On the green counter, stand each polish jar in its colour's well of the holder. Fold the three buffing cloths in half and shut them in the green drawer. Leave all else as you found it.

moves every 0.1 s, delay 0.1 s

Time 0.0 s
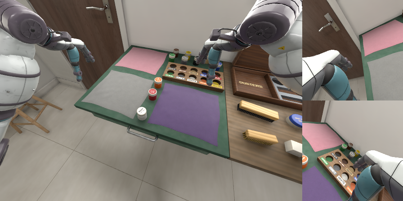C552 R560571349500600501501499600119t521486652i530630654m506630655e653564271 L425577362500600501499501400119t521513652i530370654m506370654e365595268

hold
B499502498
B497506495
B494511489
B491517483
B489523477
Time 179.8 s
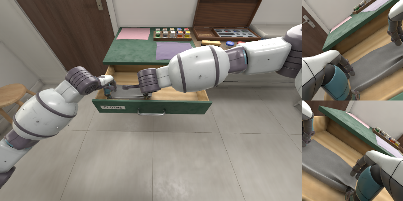C552 R496622361500600506502494600049t521523653i530593655m506593655e606534319 L445622362500600507498507400049t521476653i530407655m506407655e367607254

R501468504497500500500 L501469503496500500500
R501468504496500500500 L501468503
R500469503496500500500 L501470503497500500500
R500475502 L501475503497500500500
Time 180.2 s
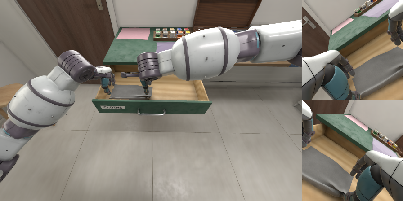C552 R497610362500600502502498600051t521523653i530593655m506594655e607525318 L445609363500600502498502400050t521477653i530407655m506407655e368603262

R500482501499500500500 L500481502
R501491501 L500490501
R500496501
hold
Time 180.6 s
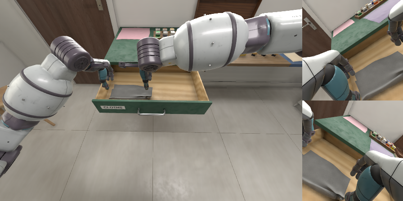C552 R497602363500600500502500600051t521523653i530593655m506594655e608521317 L445601363500600500498500400050t521477653i530407655m506407655e369601267

hold
R500504504 L501504504
R500509508 L501509507
R500515513501500500500 L501515512501500500500e502502499
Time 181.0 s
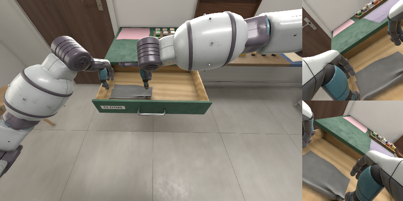C552 R497602364500600500502500600051t521523653i530593655m506594655e608521317 L445602364500600500498500400050t521477653i530407655m506407655e370601268

R500519517 L500520516502499500500
R500522520502500500500 L500523518503499500500
R501524520503500500500 L500524518503500500500
R501525519 L501525516503500500500
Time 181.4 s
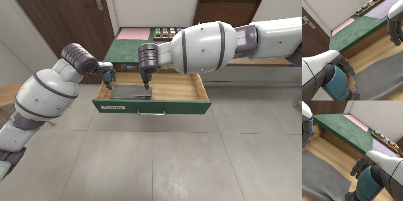C552 R497610371500600501502499600051t521523653i530593655m506594655e606525318 L446610371500600502499502400050t521477653i530407655m506407655e371603267

R500526516503500500500 L501526513503500500500
R500528510503500500500e494514503 L501528508503500500500
R500528505503500500500 L500527505503500500500
R500523502 L500522502
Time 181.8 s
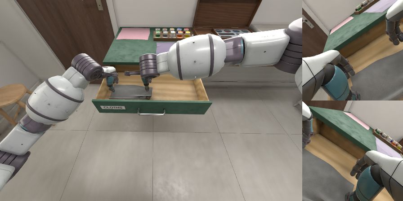C552 R497621377501600505502495600051t521523653i530593655m506594655e604531319 L446620375500600505499505400050t521477653i530407655m506407655e373606265

R500517501 L500516500
R500509500501500501500 L500508500
L500503500
hold
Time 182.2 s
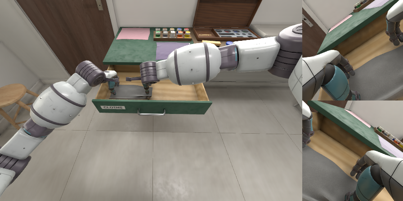C552 R496627377500600506502494600051t521523653i530593655m506594655e603536320 L446626376500600506499506400050t521477653i530407655m506407655e374609262

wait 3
L500501500
R500501500 L500502500
R500502500
L500502500
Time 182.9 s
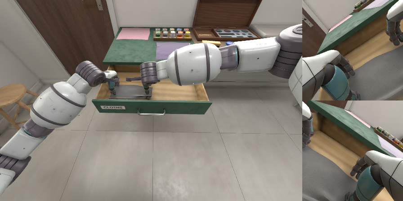C552 R496627377500600507502493600051t521523653i530593655m506594655e603536320 L446626376500600507499507400050t521477653i530407655m506407655e374609262

R500501500
R500501500 L500502500
R500502500
L500502498
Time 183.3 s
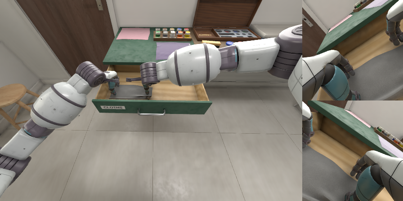C552 R496627377500600506502494600051t521523653i530593655m506594655e603536320 L446627376500600507499507400050t521477653i530407655m506407655e374609261

R500502498 L500502496
R500501496 L500502494
R500502495 L500501494
R500501496 L499501494
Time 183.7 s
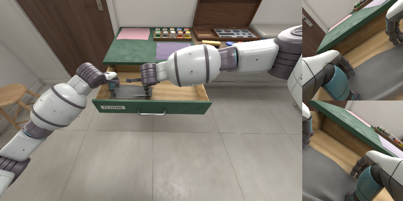C552 R496628376500600506502494600051t521523653i530593655m506594655e603537320 L446628375500600507499507400050t521477653i530407655m506407655e373610260

R500502496 L499501494
R500501496 L499502494
R500501496 L500502493
R500501496 L500502493
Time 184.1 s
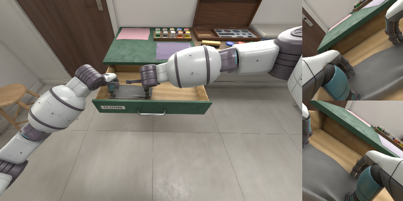C552 R496629375500600507502493600051t521523653i530593655m506594655e603537320 L446628372500600507499507400050t521477653i530407655m506407655e372610258

R500502496 L500501493
R500502495 L500501494
R500501495 L500502494
R499501496t500499501 L500502494
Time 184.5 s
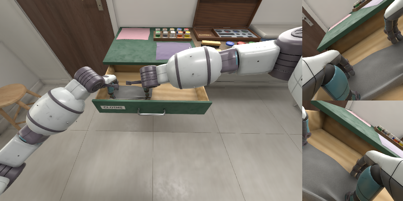C552 R497629373500600506502494600050t521523653i530593655m506594655e604537319 L446629369500600507499507400050t521477653i530407655m506407655e371610256

R499502496 L500502494
R500502496 L500502493t500501500
R500502495t500498501 L500502493t500502500
Rt500496500 L500502495
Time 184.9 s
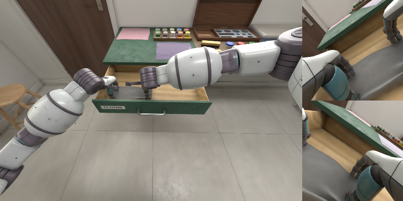C552 R496629371500600506502494600048t521525653i530593655m506594655e604537319 L446629367500600507499507400049t521476653i530407655m506407655e370610255

R500502498
Rt501496500 Lt500503500
L500502500
Rt501497500 Lt500504500
